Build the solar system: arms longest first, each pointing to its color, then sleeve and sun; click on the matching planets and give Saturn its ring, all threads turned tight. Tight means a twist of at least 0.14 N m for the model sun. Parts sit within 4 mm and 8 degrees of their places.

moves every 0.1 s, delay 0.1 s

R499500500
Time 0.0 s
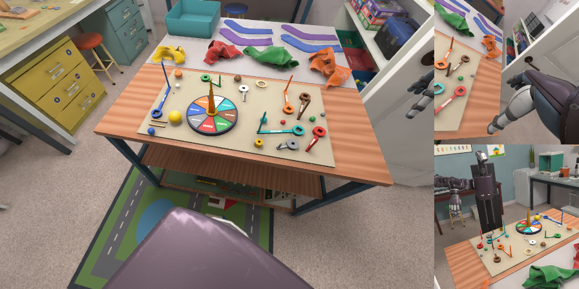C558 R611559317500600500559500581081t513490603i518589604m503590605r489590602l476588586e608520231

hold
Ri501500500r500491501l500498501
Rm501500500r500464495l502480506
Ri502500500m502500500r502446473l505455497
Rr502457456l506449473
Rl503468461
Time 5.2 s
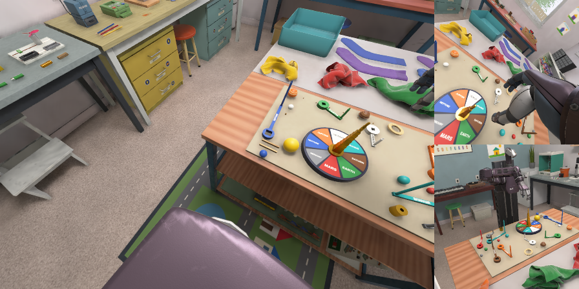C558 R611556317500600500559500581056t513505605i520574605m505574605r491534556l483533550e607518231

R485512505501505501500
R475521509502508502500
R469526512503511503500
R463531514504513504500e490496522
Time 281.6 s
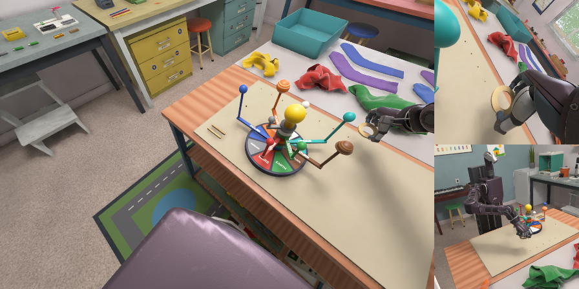C558 R617593323503600500527499596033t512507593i513567591m505538553r491535547l482535543e612549232

R466458473499496499500
R463460473499496499500
R460464472499496498500e502479485
R456470472499496498500e500471487
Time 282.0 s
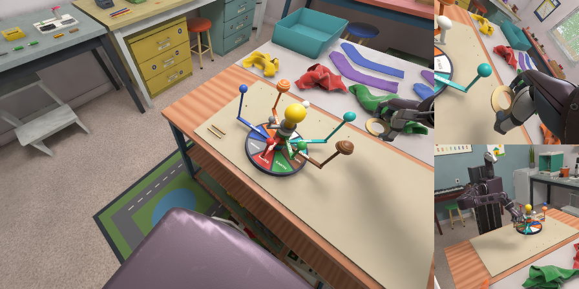C558 R603577312505600500523499597032t512507593i513567591m505538553r491535547l482535543e614541224

R451482474499495499500e498468490
R448495475499495499500e496470495
R454504480499495499500e496478499
R466508486
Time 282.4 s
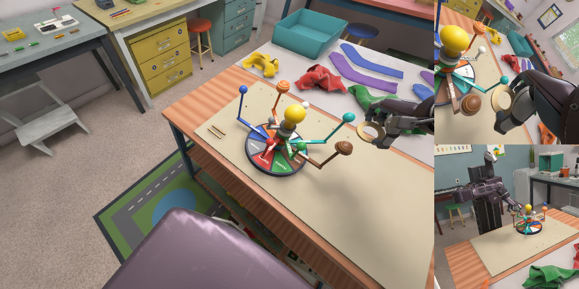C558 R585571302508600500517499599032t512507593i513567591m505538553r491535547l482535543e613531222

R481507492499498500500
R492504497
hold
hold
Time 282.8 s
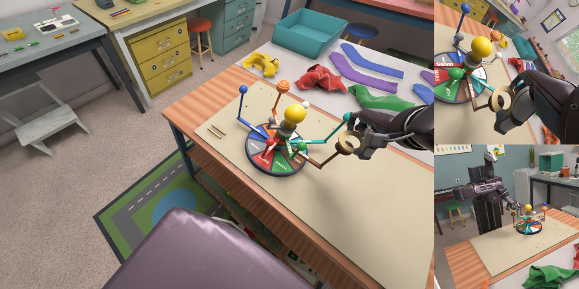C558 R578573299509600500514499599032t512507593i513567591m505538553r491535547l482535543e613531222

R499502501497500503500
R500503501494500506500
R500505502493500507500
R500508502494500506500
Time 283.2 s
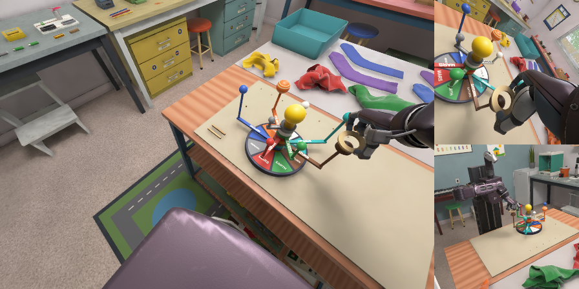C558 R578573299503600494514505599032t512507593i513567591m505538553r491535547l482535543e613531223

R500511501496500504500
R499514500
R499514500
R499512500
